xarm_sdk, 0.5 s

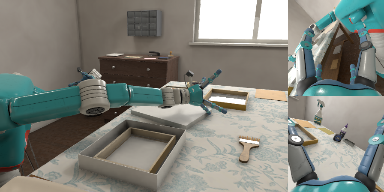R 864 -333 112, 98 -22 4, -19 -91 -38, 126, tips 0 -105 99, 104 0 100, 0 104 100, -103 0 101. L 404 197 60, -42 -90 -7, -90 41 10, 126, tips 0 73 123, 73 0 123, 0 -73 123, -73 0 123. Camera 284 -1045 361, 34 90 -28, 94 -35 -1
right.set_servo_cartesian([864.1, -333.1, 112.0, -83.9, -67.8, -108.2])
right.set_gripper_position(850)
right.move_thumb(0.0, -104.7, 99.3)
right.move_index(104.0, 0.0, 100.3)
right.move_middle(0.0, 104.0, 100.3)
right.move_ring(-103.2, 0.0, 101.2)
left.set_servo_cartesian([403.7, 197.3, 60.0, 126.3, -82.9, -61.1])
left.set_gripper_position(850)
left.move_thumb(0.0, 72.7, 123.1)
left.move_index(72.8, 0.0, 123.1)
left.move_middle(0.0, -72.8, 123.1)
left.move_ring(-72.8, 0.0, 123.1)

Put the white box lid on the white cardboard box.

right.set_servo_cartesian([836.0, -294.1, 113.2, -90.4, -71.8, -101.4])
right.move_thumb(0.0, -105.3, 98.8)
right.move_index(105.3, 0.0, 98.6)
right.move_middle(0.0, 105.6, 98.5)
right.move_ring(-105.8, 0.0, 97.5)
left.set_servo_cartesian([403.7, 197.4, 60.0, 126.8, -83.0, -61.5])
